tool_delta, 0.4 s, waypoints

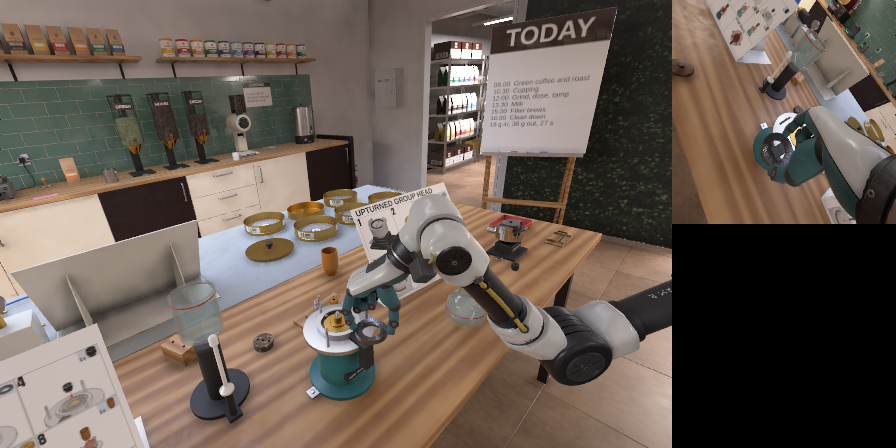R 33 383 452, 1 100 0, -97 1 25, 34, tips 15 12 125, 15 79 126, 6 45 63, -10 43 56, -22 42 51. Base. Camera 1380, -3 37 93, 100 7 0

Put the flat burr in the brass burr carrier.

R443570492499500529485t501512499i501489498m500500500r500500500l501498502 B499500500
